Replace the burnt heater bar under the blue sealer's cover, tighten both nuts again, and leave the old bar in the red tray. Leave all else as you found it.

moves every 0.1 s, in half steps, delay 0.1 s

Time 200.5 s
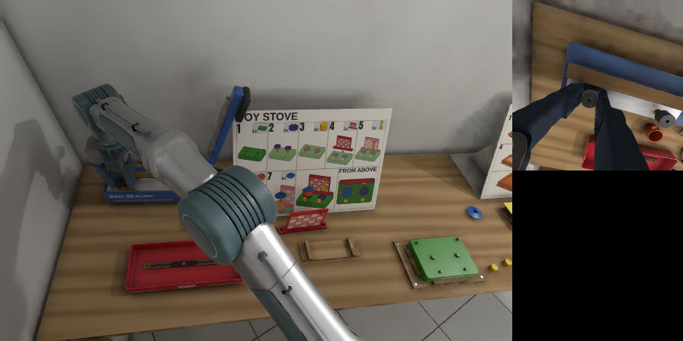C551 R432669369500600500600500500024e500590304

R500496488500598500500
R498496488500612500500
R496496489498616501500
R494496490498616501500
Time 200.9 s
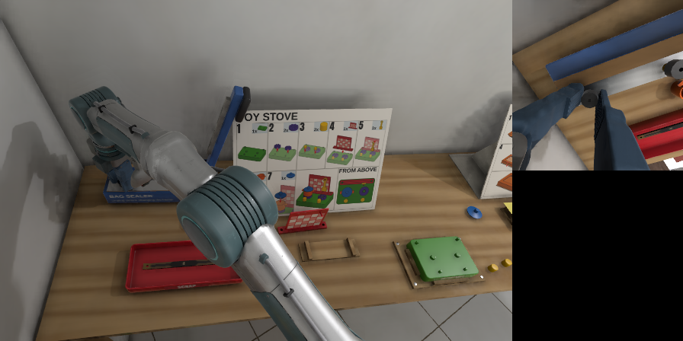C551 R431669367501600500572500430024e500589303

R493496493499616501500
R491496496499618502500
R490496498499618502500
R490496500500616502500
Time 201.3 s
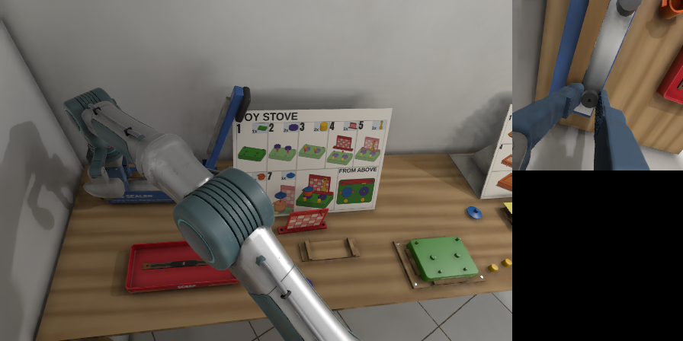C551 R429669366501600500495500400024e498590302

R490496505500616502500
R493496506499606502500
R496496506498586501500
R498496504500558500510
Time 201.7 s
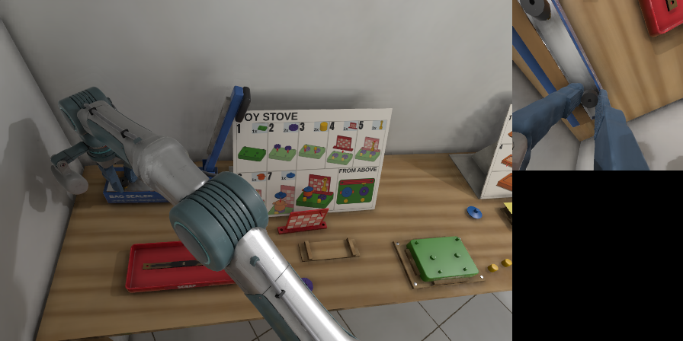C551 R427669367501600500428500431024e497593303

R500496503501528501507
hold
hold
R504496498500484500500
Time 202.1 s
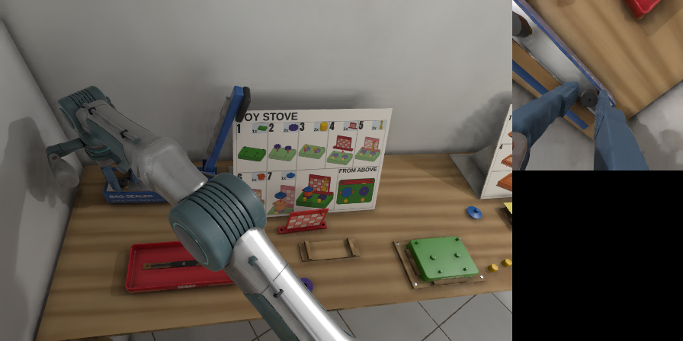C551 R426669367500600500420500441031e497594303

R505494494500458500500
R508494491500428500500
R513496490501402501500
R515498493501388502500
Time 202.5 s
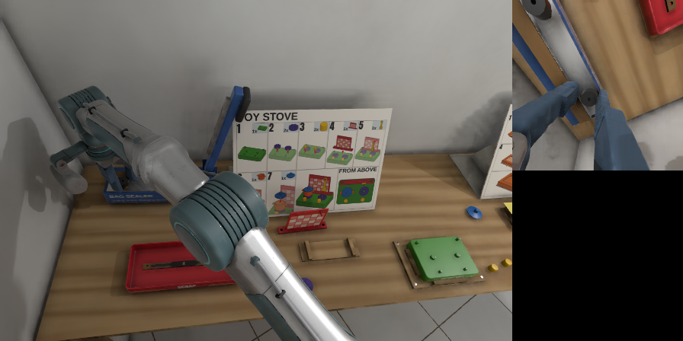C551 R428668366500600500456500410031e498591302

R518496496500384500500
R518498498500382500500
R516498501500382500500
R515496505502384500500
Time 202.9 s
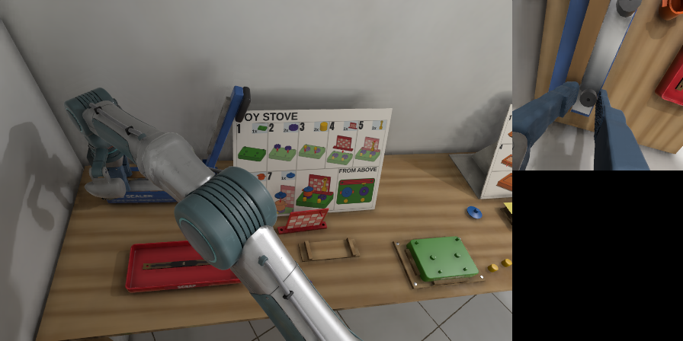C551 R431668366500600500539500408031e500588302

R514498508503384499500
R513498509501384498500
R511502512500384500500
R505502513500394500500
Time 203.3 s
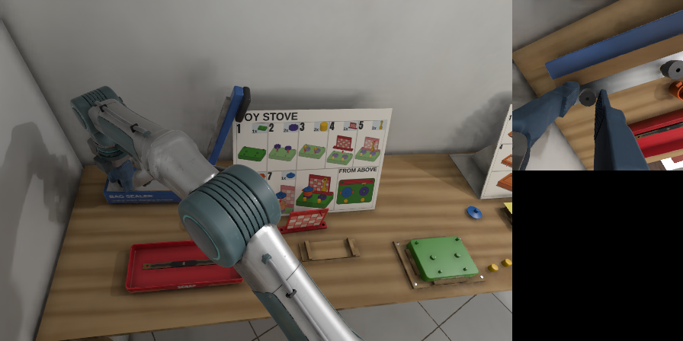C551 R433669368500600500595500468031e501588303

R501498510502412499500
R499496504502442500469
R500496500500474502500
hold
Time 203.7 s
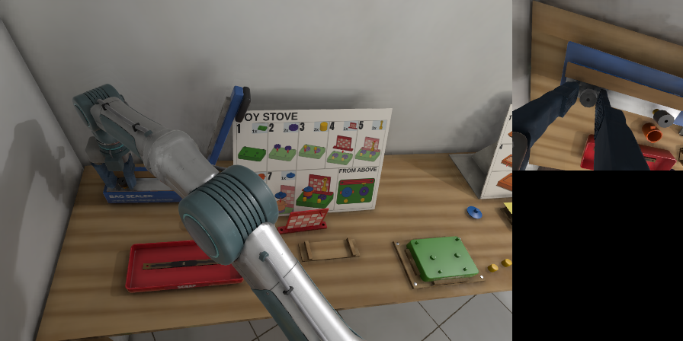C551 R432669369500600500599500512029e500590304

hold
hold
hold
R504498499500516500500
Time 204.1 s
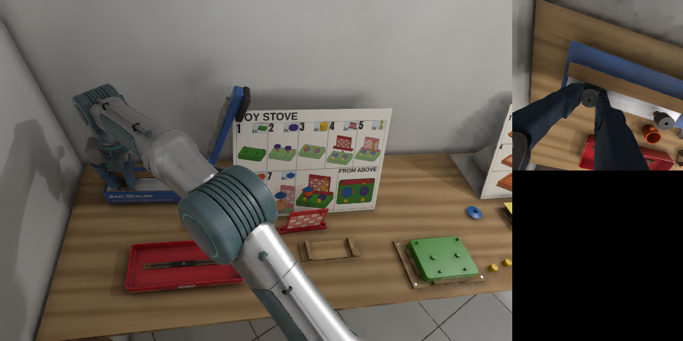C551 R432669369500600500599500512024e500590304

R503498494500542500500
R503498492500568500500
R502498490500586500500
R501498490500596500500
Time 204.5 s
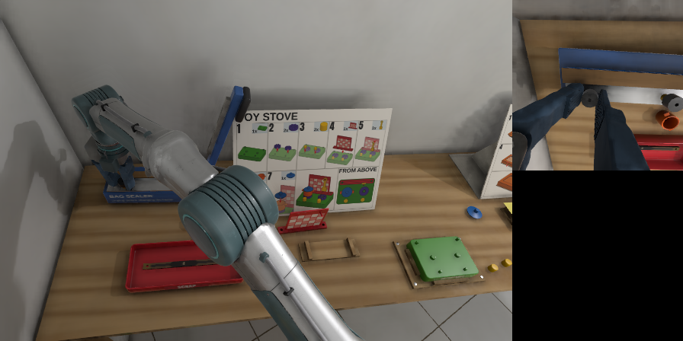C551 R432669368500600500595500469024e500589303

R497498490500600500500
R496496493498602501500
R495496494498602501500
R494496495499600502500
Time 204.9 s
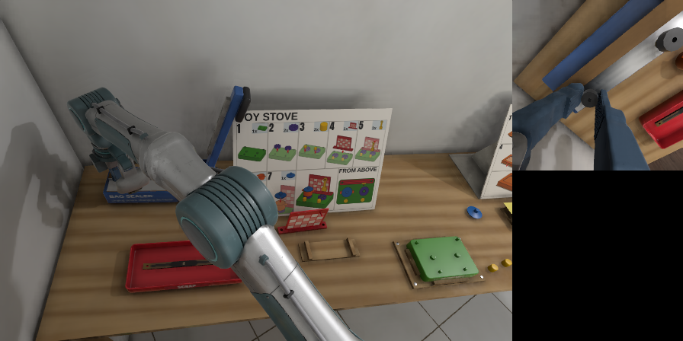C551 R431669366500600500550500413024e499588302

R493496496498600499500
R494496498498594499500
R496496499500580502500
R496496500500566502500
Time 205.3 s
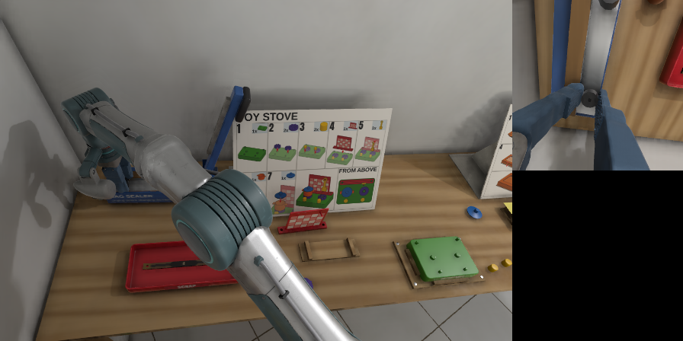C551 R429669366501600500486500401024e498590302

R498496500500558502500
R499496502498552501500
R499496503498548501500
R499496503501544502500
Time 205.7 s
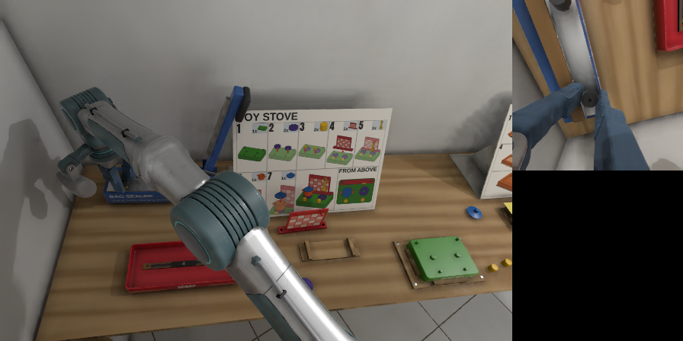C551 R427669366501600500449500414024e497592303

R501496502501538502500
R501496502500534500500
R501496502500532500500
R501496501500530500500
